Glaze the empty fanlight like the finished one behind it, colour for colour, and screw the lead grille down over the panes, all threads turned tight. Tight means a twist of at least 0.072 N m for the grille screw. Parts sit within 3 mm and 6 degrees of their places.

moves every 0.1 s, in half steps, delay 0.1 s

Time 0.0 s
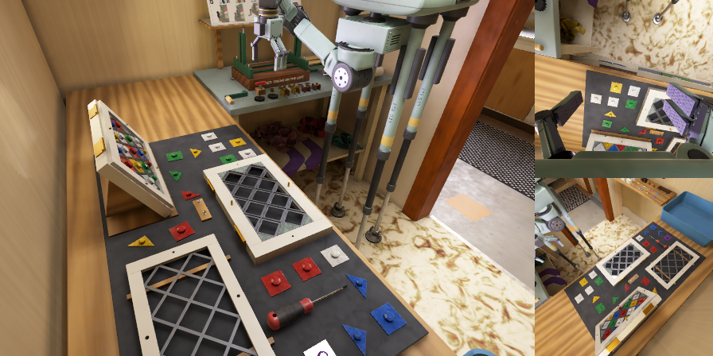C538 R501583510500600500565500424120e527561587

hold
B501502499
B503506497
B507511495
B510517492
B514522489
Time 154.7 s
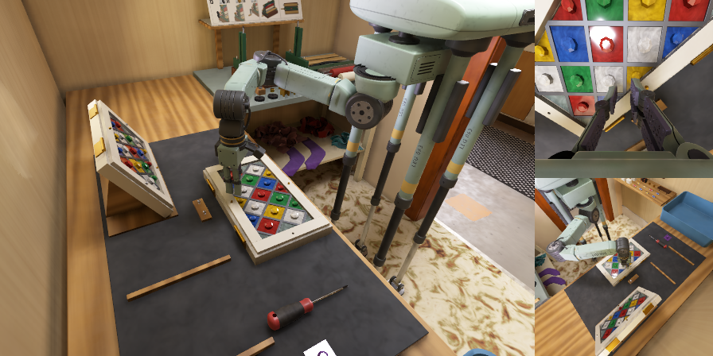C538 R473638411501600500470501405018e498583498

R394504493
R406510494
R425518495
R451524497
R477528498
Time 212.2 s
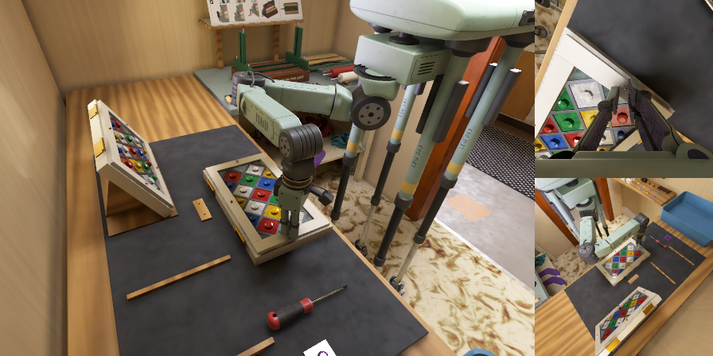C538 R516641374500600500479500402015e486587459

R500500493500382500500
R502500494500380500500
R503500495500382500500
R505500496500384500500
R505500496500382500500e499522492
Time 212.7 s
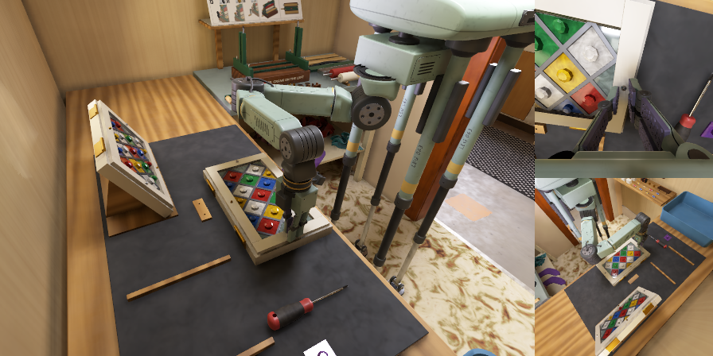C538 R517641373500600500570500428015e486590457

R505500496500384500500
R506500499500398500500
R504500501500418500485
R504500501500444500500
R503500500501472498500
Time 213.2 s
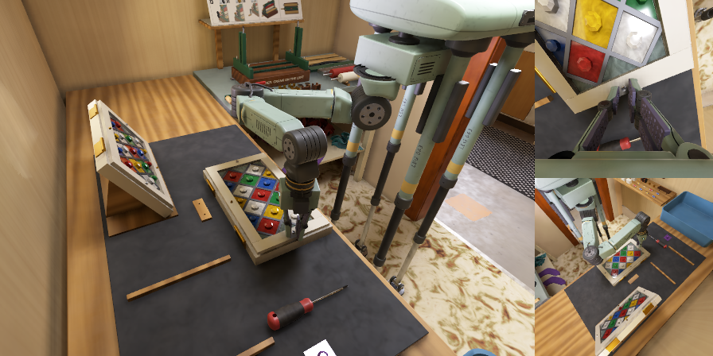C538 R518641372500600500599500511012e486594455

R500500500501488498500
hold
hold
hold
hold
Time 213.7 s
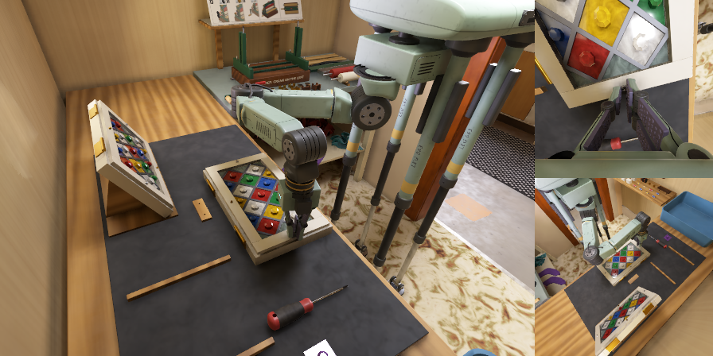C538 R518641372500600501598500520007e486594455

R498500499499528502500
R497500500499560502500
R494500501499586502500
R494500501500604500500
R493500503500614500500
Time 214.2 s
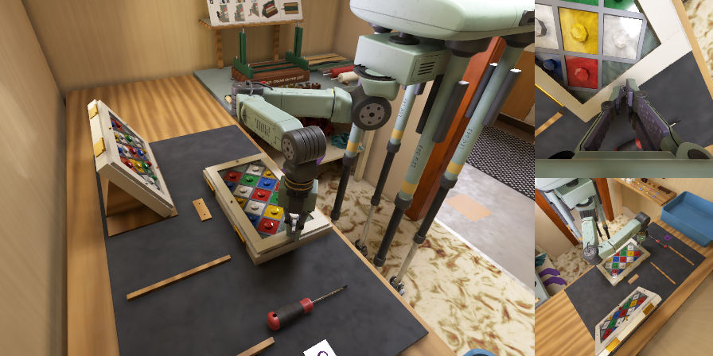C538 R517641372500600500596500472007e486592456

R495500504499616502500e500492510
R495500507500616500500
R495500507500618500500
R498500506500616500500
R498500506500618500500
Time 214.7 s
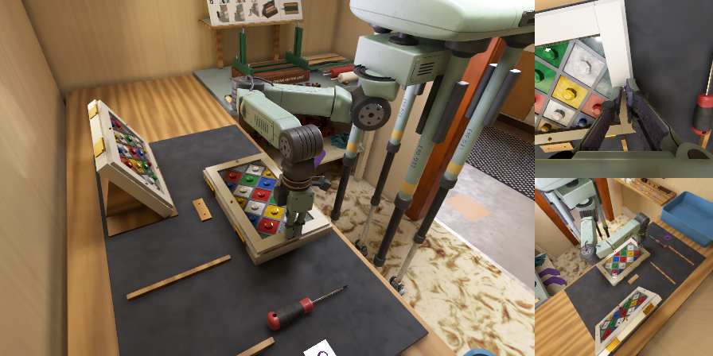C538 R516641373500600499511499401007e486588459

R500500507500618500500e501486508
R503500507500620500500
R503500507500618500500
R504500505501618498500
R504500505501618498500
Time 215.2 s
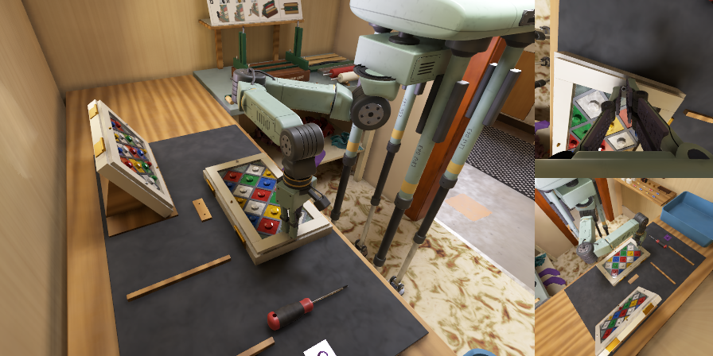C538 R517641375500600499417499444007e487584460

R505500503500620500500e502482504
R506500502500618500500
R506500502501618498500
R506500499501620498500
R506500499501616498500
